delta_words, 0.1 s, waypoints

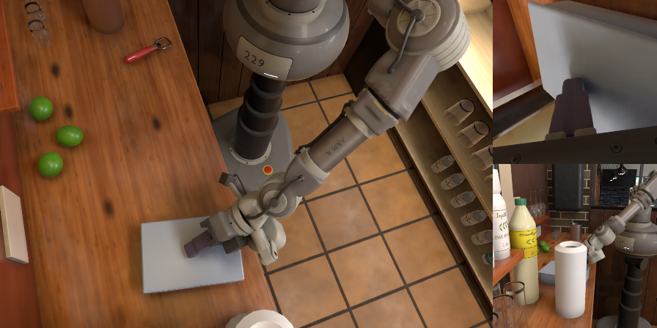R -18 760 136, -68 66 -32, 60 75 28, 0. Camera 834, 11 91 39, 99 -12 0

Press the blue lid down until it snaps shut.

R left 3 down 16 near 1 tipaway 0 open 1
